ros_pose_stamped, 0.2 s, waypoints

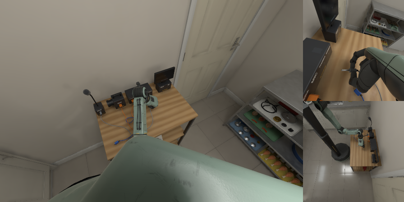R 257 -569 932, 37 -8 -92, -82 -49 -29, 0, tips 21 44 129, 34 67 129, 8 54 76, -14 52 67. Base. Head -71 53. Camera 54 -70 1694, 20 -57 -80, -95 -32 0
pose: {position: {x: 0.2568, y: -0.5694, z: 0.9321}, orientation: {x: -0.842, y: 0.503, z: -0.186, w: 0.061}}
gripper: {position: 0.0000}
thumb: {thumb_x: 0.0213, thumb_y: 0.0443, thumb_z: 0.1286}
index: {index_x: 0.0342, index_y: 0.0669, index_z: 0.1293}
middle: {middle_x: 0.0079, middle_y: 0.0544, middle_z: 0.0758}
ring: {ring_x: -0.0136, ring_y: 0.0515, ring_z: 0.0670}
base: {forward: 0.0000, left: 0.0000, turn_left: 0.000}
head: {pan: -1.240, tilt: 0.925}

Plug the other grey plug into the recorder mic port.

pose: {position: {x: 0.2996, y: -0.5729, z: 0.9203}, orientation: {x: -0.871, y: 0.438, z: -0.201, w: 0.092}}
thumb: {thumb_x: 0.0267, thumb_y: 0.0612, thumb_z: 0.1186}
index: {index_x: 0.0272, index_y: 0.0540, index_z: 0.1208}
middle: {middle_x: 0.0079, middle_y: 0.0544, middle_z: 0.0759}
ring: {ring_x: -0.0136, ring_y: 0.0522, ring_z: 0.0674}
base: {forward: -0.0001, left: 0.0000, turn_left: 0.000}
